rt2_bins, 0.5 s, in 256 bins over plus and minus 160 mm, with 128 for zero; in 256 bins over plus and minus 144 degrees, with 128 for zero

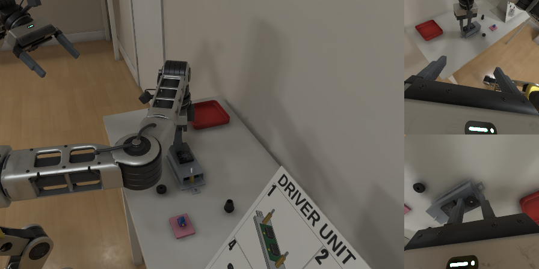R 533 -226 861, 0 0 -100, 65 76 0, 35. L 370 65 1048, 27 -73 -63, -95 -31 -5, 110. Camera 35 -808 1450, 57 56 -59, 71 -70 2

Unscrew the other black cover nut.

0 128 128 128 128 128 75 174 128 128 128 128 128 128 0
